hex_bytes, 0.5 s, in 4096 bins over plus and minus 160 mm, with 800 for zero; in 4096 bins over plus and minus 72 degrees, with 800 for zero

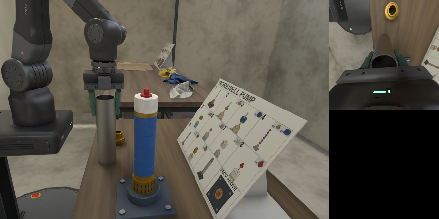R -168 230 608, 0 100 0, 96 0 28, 59. Base. Camera 1129, 2 33 94, 100 -6 0

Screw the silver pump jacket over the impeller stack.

7B27E63E77FE7FB6F18EC800800800
